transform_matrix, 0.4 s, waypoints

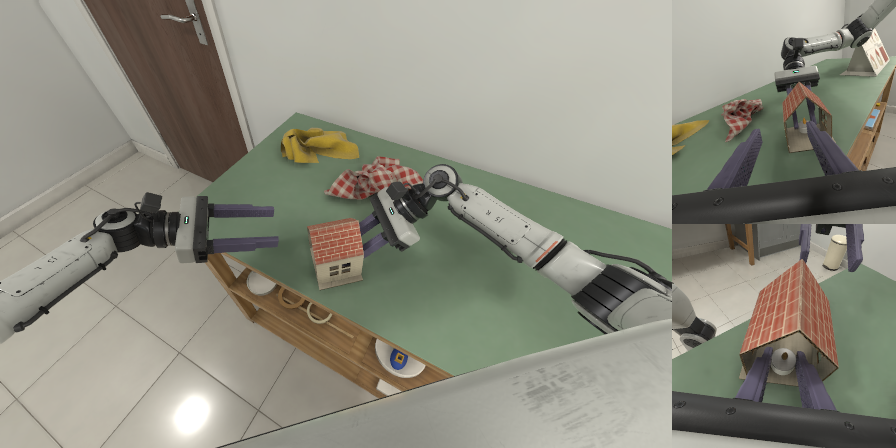R 464 -118 810, 0 74 -67, 100 0 -1, 36. L 515 31 894, 0 -97 -26, -100 0 0, 70. Base. Head -14 52. Camera 143 -18 1349, 60 -15 -79, -24 -97 0
right matrix: 0.003 1.000 -0.004 0.464 0.671 0.001 0.742 -0.118 0.742 -0.005 -0.671 0.810; gripper: 0.036
left matrix: -0.001 -1.000 0.001 0.515 -0.261 -0.001 -0.965 0.031 0.965 -0.001 -0.261 0.894; gripper: 0.070
base: 0.000 0.000 0.000
head: -0.245 0.909

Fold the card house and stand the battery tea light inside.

right matrix: 0.003 1.000 -0.002 0.463 0.670 0.000 0.742 -0.100 0.742 -0.003 -0.670 0.803; gripper: 0.028
left matrix: -0.001 -1.000 -0.001 0.514 -0.263 0.001 -0.965 0.031 0.965 -0.001 -0.263 0.894
head: -0.244 0.908
